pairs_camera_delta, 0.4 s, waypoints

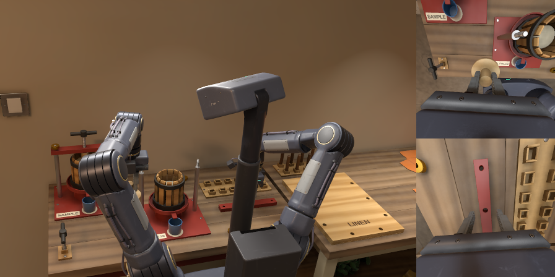R 154 216 1648, -8 88 46, -29 -46 84, 50. L -247 154 1378, -8 88 46, 97 -4 24, 25. Base. Camera 988, 7 -88 -46

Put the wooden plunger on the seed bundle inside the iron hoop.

R: position x=+0 y=+0 z=+0 rotation rx=+0.0 ry=+0.0 rz=+0.1 | L: position x=+109 y=-80 z=+82 rotation rx=+0.1 ry=+0.2 rz=-0.2 grip=-25 | base forward=+0 left=+0 turn_left=+0.0
